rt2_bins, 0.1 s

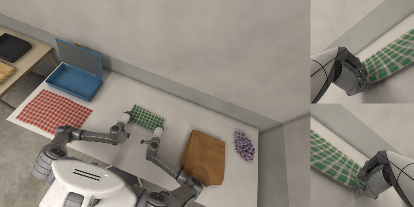R 557 -140 831, 42 0 -91, 91 0 42, 16, tips 16 34 134, 25 67 136, 7 67 135, -11 67 131. L 558 105 830, 42 0 -91, -91 0 -42, 18, tips 16 -34 134, 25 -68 136, 6 -68 135, -11 -68 132. Base. Camera 142 -114 1982, 48 6 -87, 36 -92 14

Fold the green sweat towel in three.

0 128 128 129 128 129 128 206 128 127 128 128 129 128 128 129 128 128 129 128 128 128 129 128 129 128 200 128 129 128 128 127 128 128 127 128 128 126 128 128 128 128
